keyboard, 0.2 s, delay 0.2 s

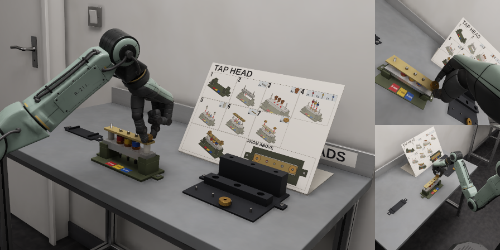R -81 340 1016, 0 100 1, 62 0 78, 9, tips 13 38 148, 21 77 150, 8 54 84, -14 49 75. Camera 453, 2 29 96, 100 -6 0

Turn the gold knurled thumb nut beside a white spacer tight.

> z8 thumb -1 -1 0 index -1 1 0
